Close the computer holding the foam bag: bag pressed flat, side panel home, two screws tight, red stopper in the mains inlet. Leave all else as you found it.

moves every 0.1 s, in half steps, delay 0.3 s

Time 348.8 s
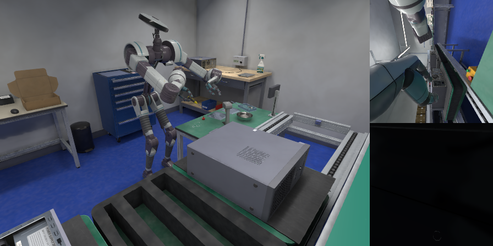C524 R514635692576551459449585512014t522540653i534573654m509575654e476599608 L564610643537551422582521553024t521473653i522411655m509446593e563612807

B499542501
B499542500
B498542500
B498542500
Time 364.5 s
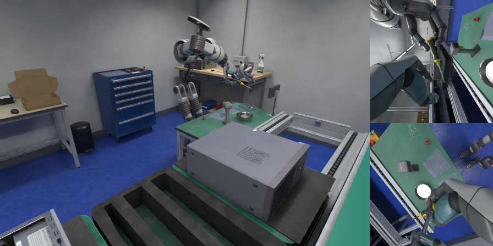C524 R617605724581537454460591502014t522540653i534573654m509575654e519522673 L653602720538549422580525554024t521473653i522411655m509446593e658624878

R461498405486498493500 L475470444496494501500e488514429
R457498406486500493500 L473474445496494501500
R454498409486500493500 L473474445496494501500
R455496413486498493500e399516508 L474476447499496502500
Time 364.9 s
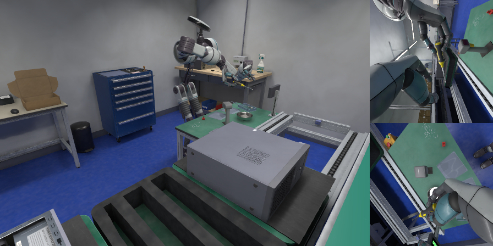C524 R610605703583528452464593492014t522540653i534573654m509575654e497525669 L648596708540548422577528557024t521473653i522411655m509446593e656628862

R464496425486498495500 L480478454499496502500
R478498438489500497500 L485482465498496500500
R488502454493500498500e453528504 L490490476498496500500
R493500467495500497500e464532503 L494490483498498500500
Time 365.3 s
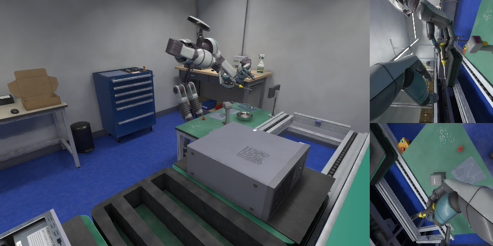C524 R601603684585520451468593483014t522540653i534573654m509575654e476528670 L643590697541548422575530559024t521473653i522411655m509446593e652630848

R494500483e478522502 L496494491
R497498495e490508501
Re498506500
hold
